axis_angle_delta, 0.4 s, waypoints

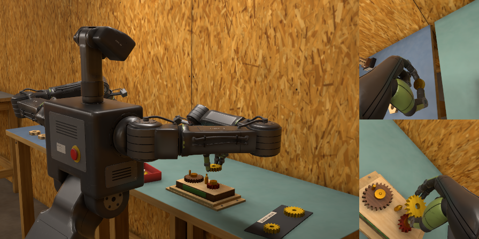R 451 -74 974, 4 1 -100, 98 20 4, 47, tips 15 15 124, 24 78 125, 6 76 125, -10 42 56, -22 42 51. L 425 449 1023, 0 -1 -100, -94 -34 1, 10, tips 18 -29 106, 18 -64 108, 7 -45 63, -10 -43 56, -22 -42 51. Base. Camera -696 -1158 1453, 66 72 -20, 74 -67 0

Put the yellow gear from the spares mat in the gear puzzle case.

right position: -0.6 1.5 -0.9; rotation: 0.34 -0.54 0.77 0.7; gripper: 3.3; thumb: 0.0 1.4 -0.2; index: -0.1 -0.8 -0.1; middle: 0.0 -0.7 -0.2; ring: 0.0 0.0 0.0; little: 0.1 -0.1 0.1
left position: 0.0 0.0 0.0; gripper: 0.0; thumb: 0.0 -0.6 -0.3; index: 0.2 0.9 -0.4; middle: 0.0 0.0 0.0; ring: 0.0 0.1 0.0; little: 0.1 0.1 0.0
base: 0.0 0.0 0.0
